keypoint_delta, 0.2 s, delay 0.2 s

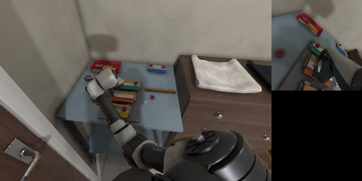R -115 552 521, 0 100 0, 11 0 99, 6, tips 18 31 107, 18 61 108, 7 45 62, -10 42 56, -22 42 51. Base. Head -39 44. Camera 611, 1 72 70, 100 -2 0

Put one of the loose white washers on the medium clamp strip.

R499513500501500506499500494t500504497i501494497m500499501r500500500l500500500 B500500500 E501500
